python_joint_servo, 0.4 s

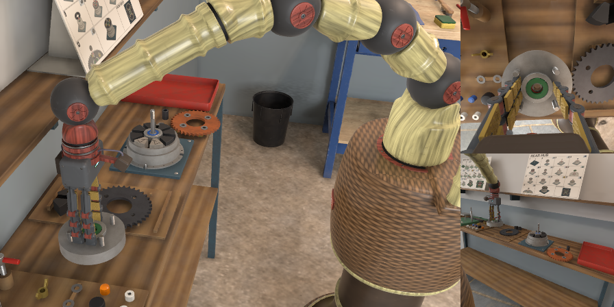R joints -27 51 15 50 2 64 27, 713 400 98, 0 -1 -100, -1 -100 1, 56. Torso joints 246. Base. Camera 373 1166 800, 7 -84 -54, -99 -12 6
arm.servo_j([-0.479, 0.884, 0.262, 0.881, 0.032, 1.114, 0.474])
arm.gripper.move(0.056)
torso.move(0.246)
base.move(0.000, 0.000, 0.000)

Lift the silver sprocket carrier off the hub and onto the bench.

arm.servo_j([-0.482, 0.917, 0.278, 0.873, 0.038, 1.068, 0.473])
arm.gripper.move(0.045)
